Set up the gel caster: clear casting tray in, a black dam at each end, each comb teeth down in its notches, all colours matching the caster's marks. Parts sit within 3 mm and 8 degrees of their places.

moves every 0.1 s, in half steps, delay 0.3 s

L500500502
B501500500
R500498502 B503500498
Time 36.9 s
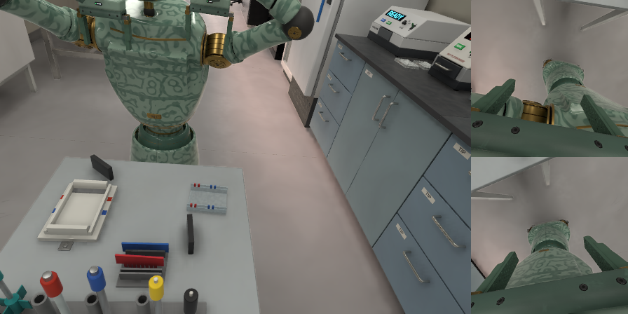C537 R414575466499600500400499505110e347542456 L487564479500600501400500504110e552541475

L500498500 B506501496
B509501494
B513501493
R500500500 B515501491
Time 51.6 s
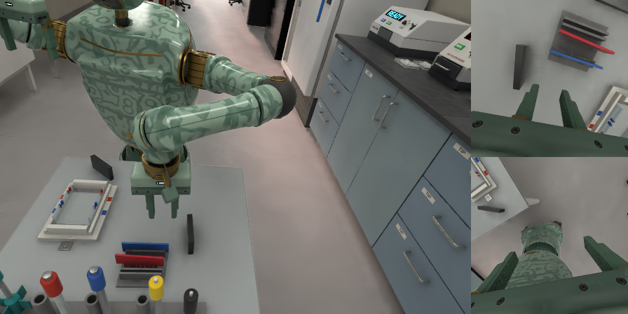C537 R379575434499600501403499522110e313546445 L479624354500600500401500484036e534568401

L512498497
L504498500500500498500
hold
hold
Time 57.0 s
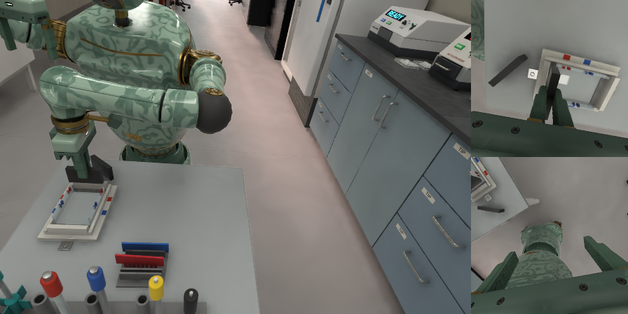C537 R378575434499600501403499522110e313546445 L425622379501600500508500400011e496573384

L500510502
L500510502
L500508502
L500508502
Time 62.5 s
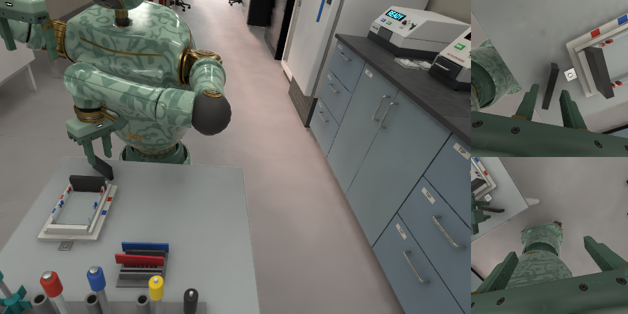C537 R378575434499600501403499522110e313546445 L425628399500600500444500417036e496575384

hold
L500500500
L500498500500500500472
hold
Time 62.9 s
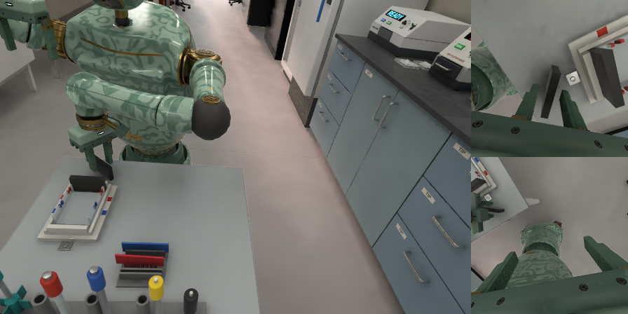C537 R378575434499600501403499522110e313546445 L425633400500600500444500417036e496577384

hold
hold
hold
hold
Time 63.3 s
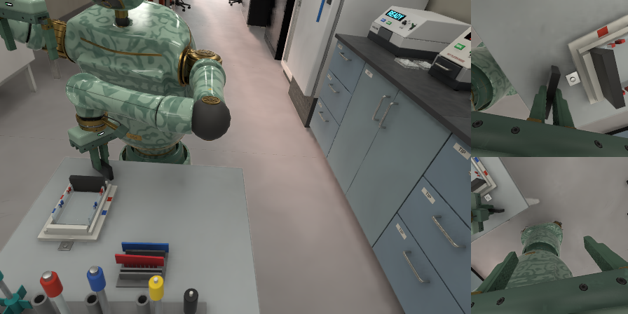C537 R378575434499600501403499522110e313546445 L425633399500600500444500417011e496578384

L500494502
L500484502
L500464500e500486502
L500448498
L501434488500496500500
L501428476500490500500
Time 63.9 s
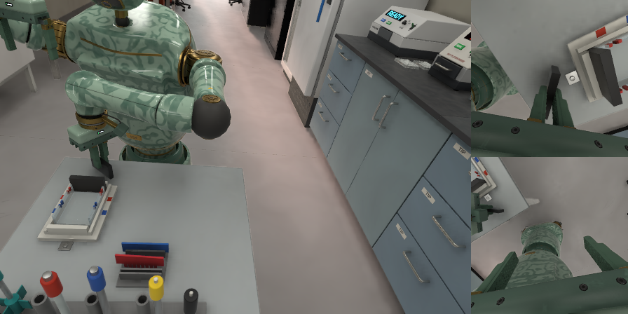C537 R378575434499600501403499522110e313546445 L425631400500600500444500417011e496577384

L503434451500480500500
L504450427500472498500
L503472403500462498500
L503488389498456500500
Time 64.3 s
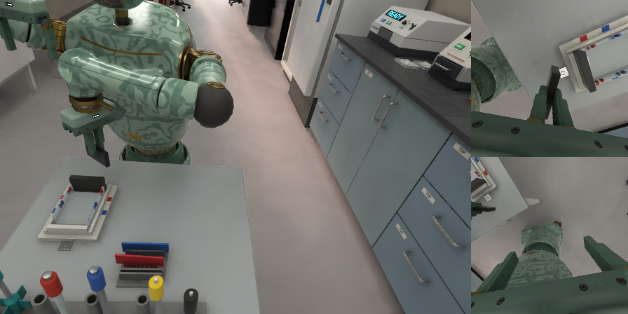C537 R378575434499600501403499522110e313546445 L426617396500600500448500415011e497570385

L505496381498452500500
L507500382498454500500
L506512393498458500500
L504522409498464500500
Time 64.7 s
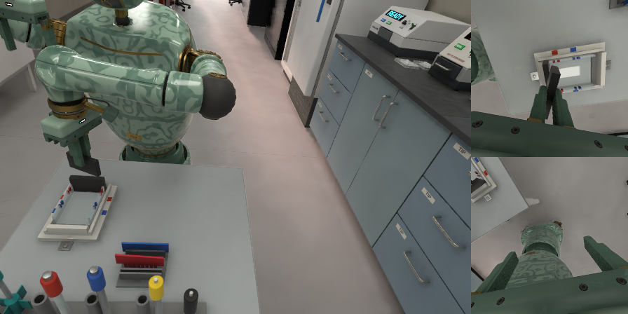C537 R378575434499600501403499522110e313546445 L426612375500600501473501404011e497565386

L502536433498474498500
L503542457498482498500
L502536482
L501522494
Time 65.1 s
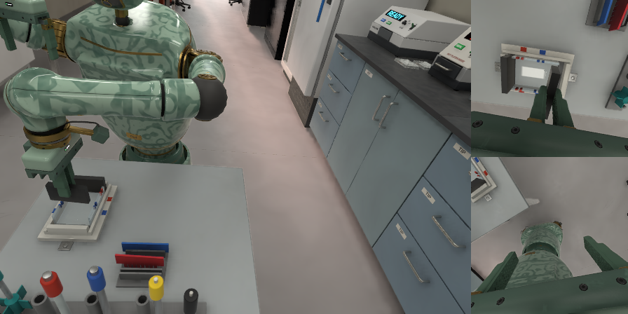C537 R378575434499600501403499522110e313546445 L427615354500600501502501400011e493566385

hold
L500502502
hold
hold
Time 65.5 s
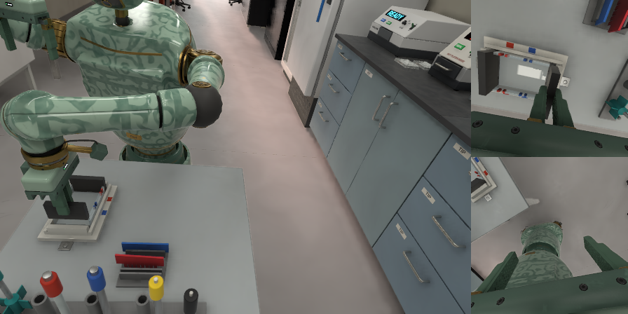C537 R379575434499600501402499522110e313546445 L427621350501600501507501400011e491570384

L500500500
L498502500498500502500
L498504502e504514498
L498506504
L498508502500498500500
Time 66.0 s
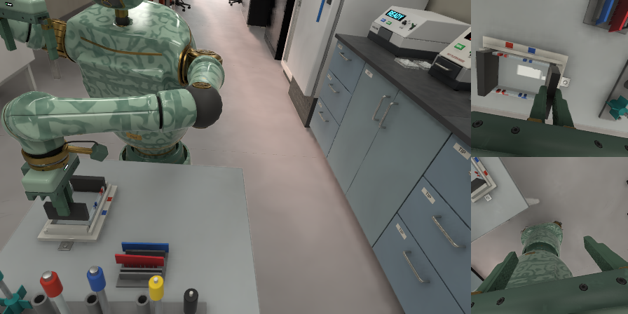C537 R378575434499600501403499522110e313546445 L427622350501600500507500400011e491570384

L498508502
L498508502
L500508502
L500508500
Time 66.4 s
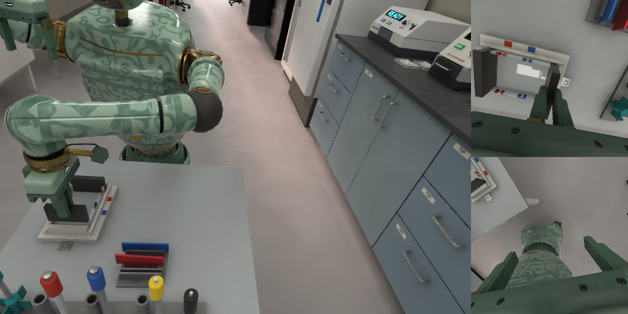C537 R378575434499600501403499522110e313546445 L427623350500600500508500400011e491573384

L500510500
L500510502
L500510502
L500508502
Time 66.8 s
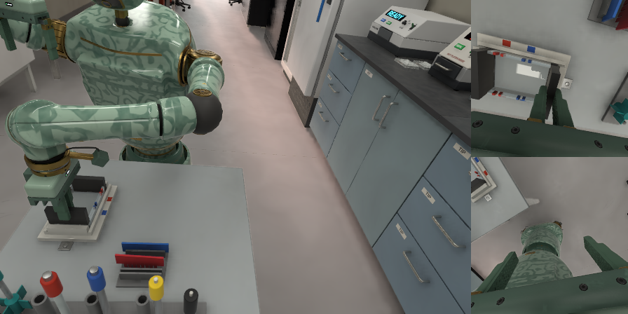C537 R378575434499600501403499522110e313546445 L427626350500600500508500400011e491574384

L500508502
L500508502
L500512500
L500514500
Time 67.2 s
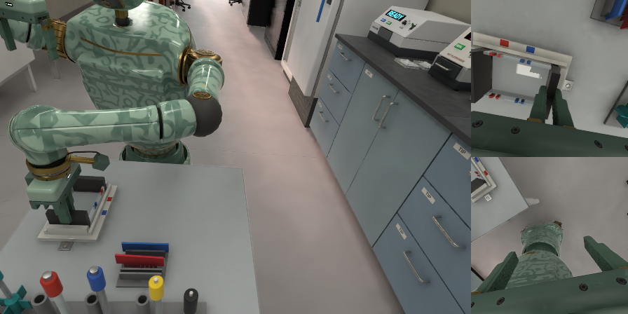C537 R378575434499600501403499522110e313546445 L427628351500600500508500400011e491575384

L500512500
L500516500
L500520500
L500526500
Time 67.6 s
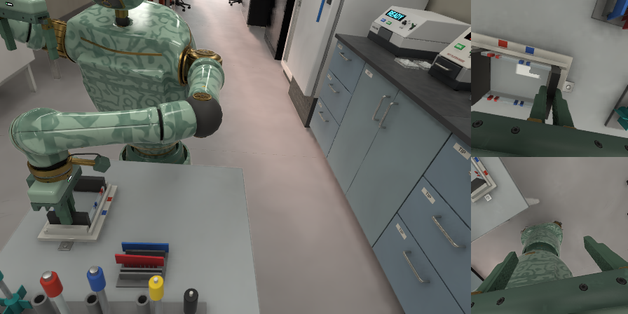C537 R379575434499600501403499522110e313546445 L427629351500600500508500400011e491576384

L500530500
L500532500
hold
hold
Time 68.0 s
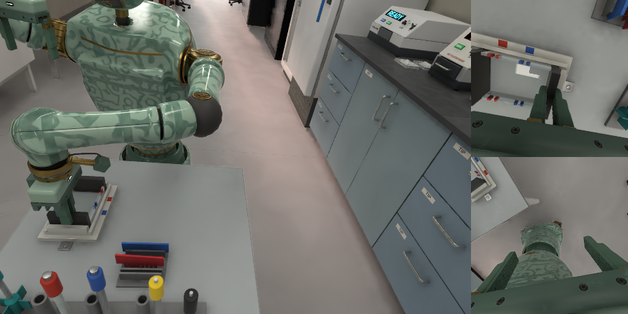C537 R379574434499600501403499522110e313546445 L427629351500600499508499400011e491576384

L500516500
L500504500502500502513
L500502500
L500496502
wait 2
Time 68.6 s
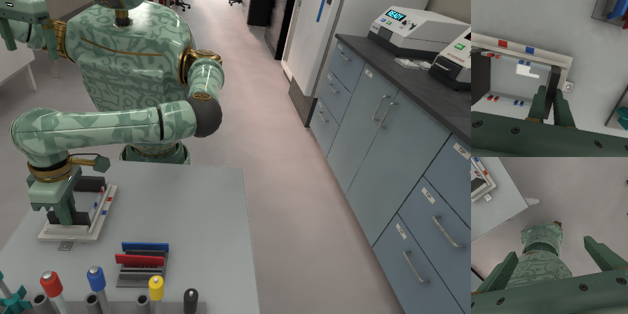C537 R378575434499600501403499522110e313546445 L427630350500600500508500400024e491576384

hold
hold
hold
L500492500
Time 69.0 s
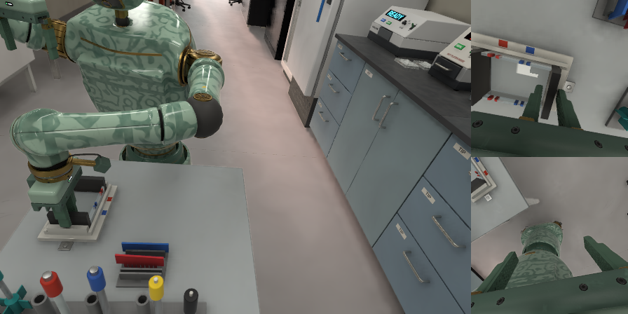C537 R378574434499600501403499522110e313546445 L427629351499600500508500400024e492576384

L500484500
L500468502
L502458502
L514464496
L527474493
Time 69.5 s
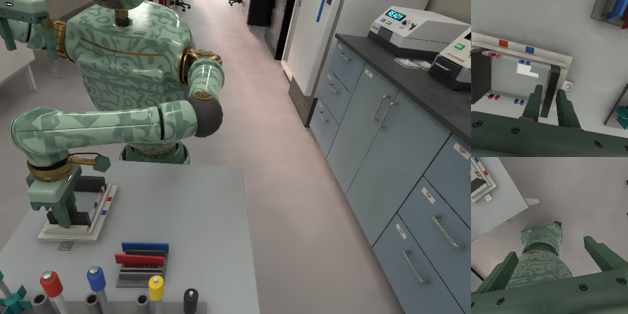C537 R378575434499600501403499522110e313546445 L427628350499600500508500400024e491575384

L551488486500500498500
L572494480500500498497
L594498473
L607500470
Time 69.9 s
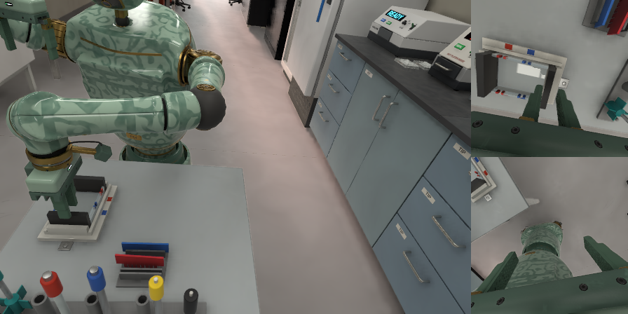C537 R378575434499600501403499522110e313546445 L430621350499600500508500400024e493571384

L611500469500498500500
L605500472
L590502476
L570506480
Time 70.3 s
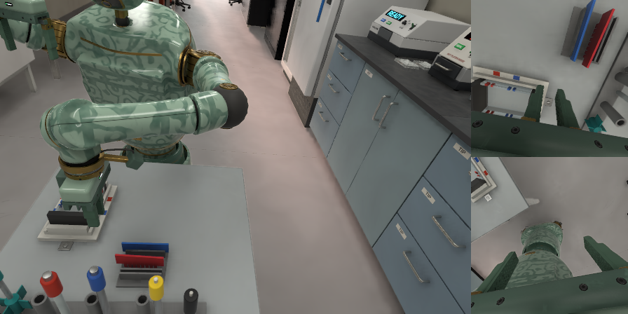C537 R378575434499600501403499522110e313546445 L448620344499600500508500400021e506570387

L547510487
L525512493
L510508499
hold
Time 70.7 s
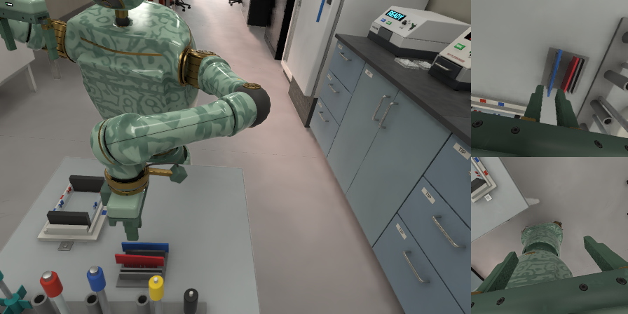C537 R379575434499600501403499522110e313546445 L467621339499600500509500400021e518570391

L500500502
hold
hold
L500504502
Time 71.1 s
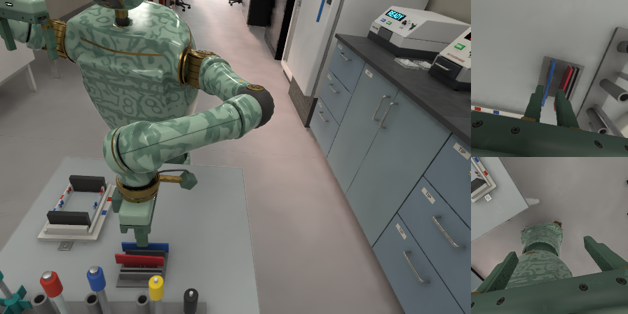C537 R378575434499600501403499522110e313546445 L470623338499600500509500400021e519571391

L500512502500500498500
L500522504500502498500
L498530504
L500530504
L500524502
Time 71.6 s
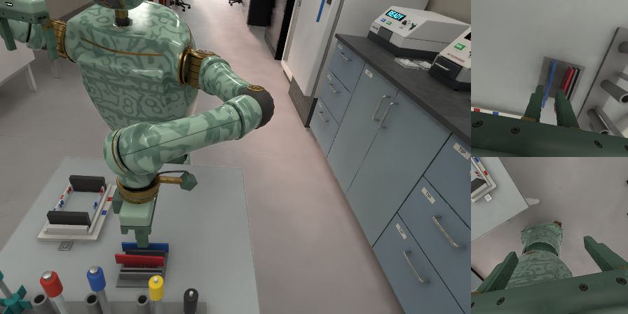C537 R379575434499600501403499522110e313546445 L470624338500600500509500400021e519572391

L500516502
L500510502
L500504500
hold
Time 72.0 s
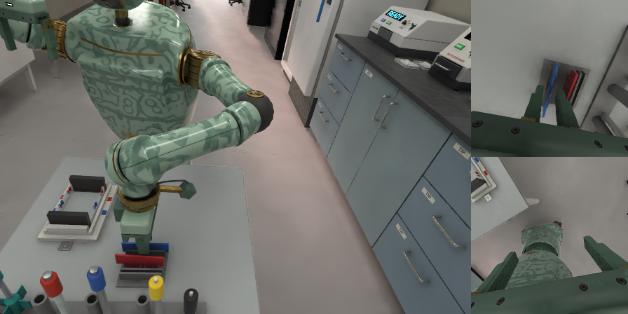C537 R379575434499600501403499522110e313546445 L470630339500600500508500400021e520575391

hold
L500498502500500500479
hold
hold
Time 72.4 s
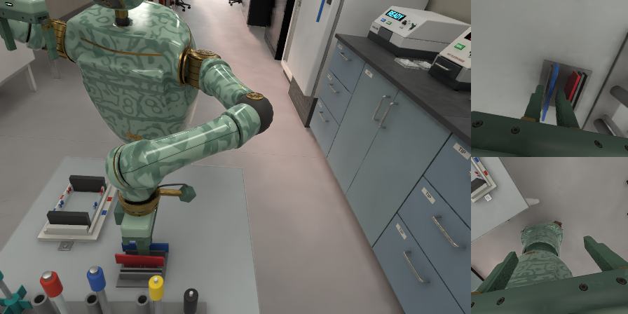C537 R379575434499600501403499522110e313546445 L470632338500600500508500400021e520576391

hold
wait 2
L500492500
L500480500
L498460502
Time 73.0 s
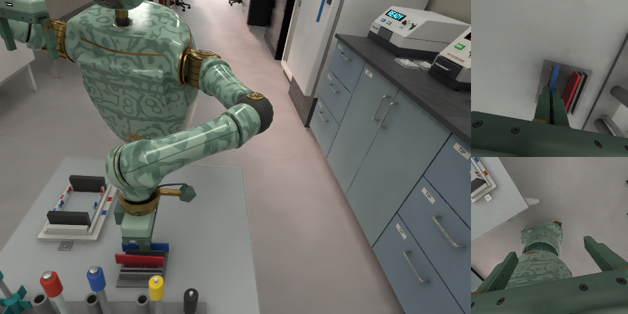C537 R379575434499600501403499522110e313546445 L470632339500600500508500400002e520576391

L496442502
L487430508
L472430517
L447446530
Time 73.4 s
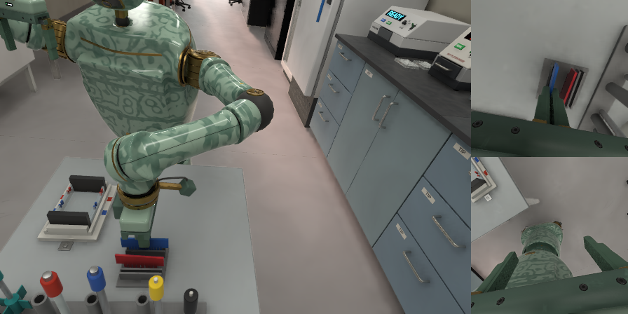C537 R379575434499600501403499522110e313546445 L470626339500600500508500400002e520573391

L422466543e466492488
L403484553e456502483
L394496560
L388498563500502500500
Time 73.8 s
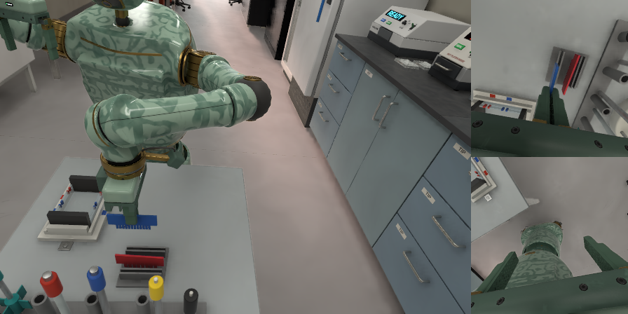C537 R379575434499600501403499522110e313546445 L462614343500600500508500400002e517566391

L392502561
L409514551
L432526538502500502500
L457540525
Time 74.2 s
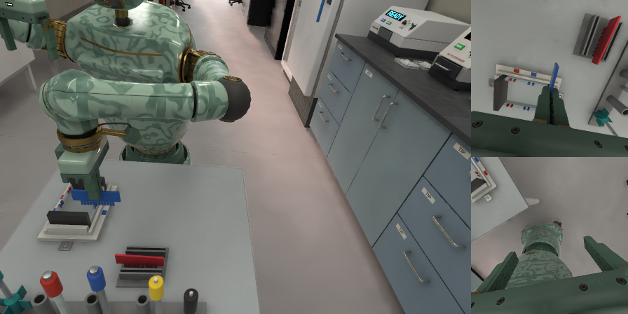C537 R379575434499600501403499522110e313546445 L439613355501600500507500400002e505566387

L478548515
L493540507
L498522502
L500510500
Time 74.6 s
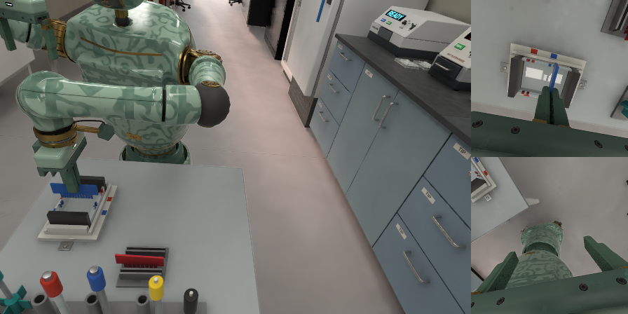C537 R378575434499600501403499522110e313546445 L427619362501600501507501400002e495569385

hold
hold
hold
hold
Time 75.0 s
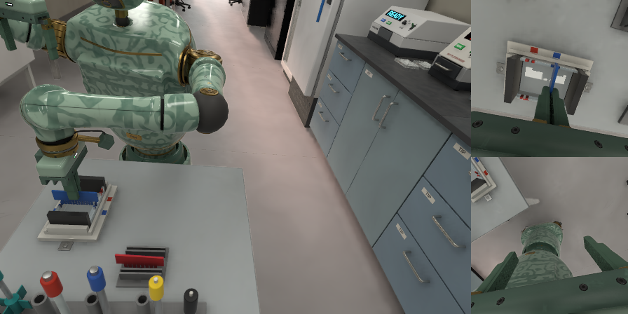C537 R378575434499600501403499522110e313546445 L426624362501600501507501400002e494573384

L502502502
L502506502
L502508500498500498500
L502508500
L500508502
L500510502
L500510502
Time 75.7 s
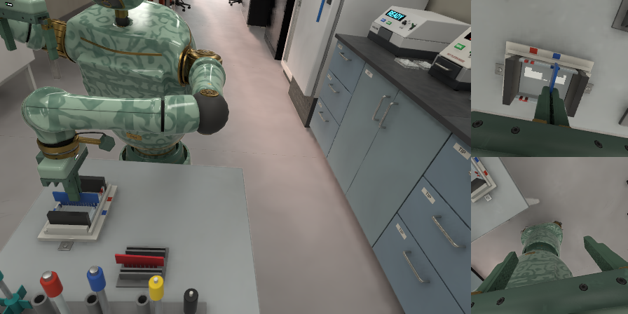C537 R379575434499600501403499522110e313546445 L426625362501600500507500400002e494574384

L500510502
L500510502
L500508502
hold
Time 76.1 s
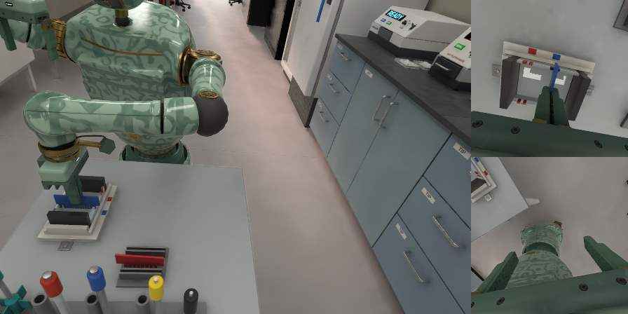C537 R378575434499600501403499522110e313546445 L426627362502600500507500400002e494575384

R500500500
hold
hold
L502502502
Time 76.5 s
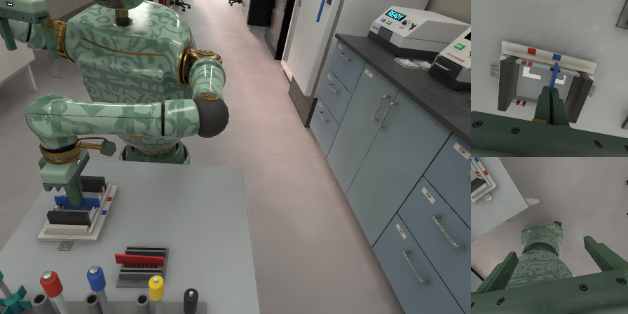C537 R379575434499600501403499522110e313546445 L426628362501600499507499400002e495576384

L500500502502500500510
L500500502500500500508
hold
L502498500500500498500
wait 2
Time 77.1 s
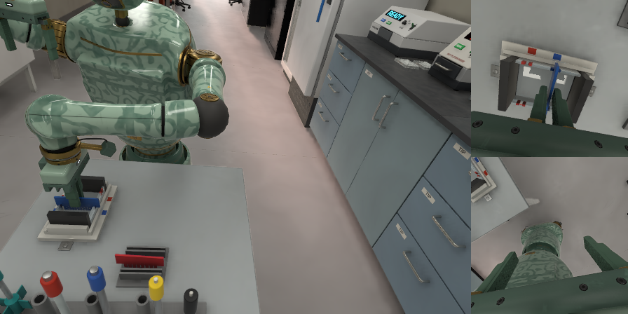C537 R378575433499600501403499522110e313546445 L426629362501600499507499400010e495576384

L500498502
hold
hold
hold
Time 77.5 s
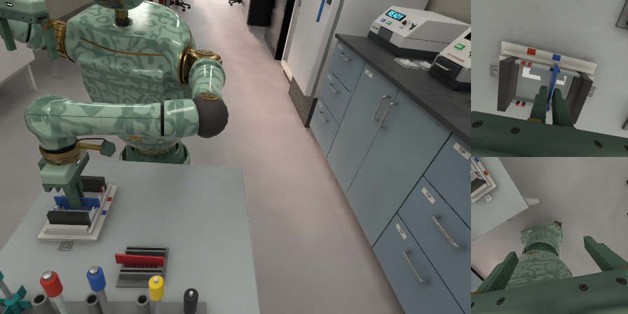C537 R378575434499600501403499522110e313546445 L426629362502600500507500400010e494576384

L500490502
L500480502
L502466500
L506460495
L519468486500502500500
